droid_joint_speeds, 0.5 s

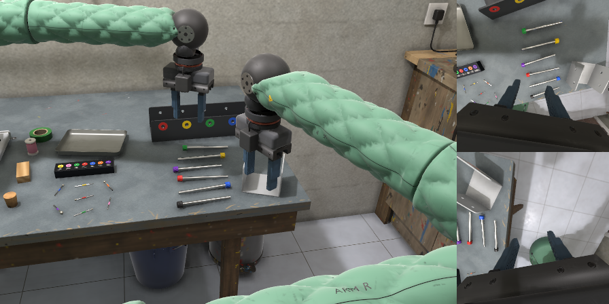R joints 105 57 -96 118 -82 92 -93, 675 -266 919, 2 -2 -100, -44 -90 1, 58. L joints 103 24 -95 91 102 -90 77, 807 -20 937, -1 1 -100, 18 -98 -1, 51. Torso joints 483. Camera 5 -512 1402, 77 37 -52, 45 -89 3

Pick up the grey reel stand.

[-0.06, -0.29, -0.04, 0.20, -0.05, -0.13, 0.88, 0.66, -0.08, -0.40, -0.03, -0.37, -0.02, 0.06, 0.17, 0.73, 0.002]
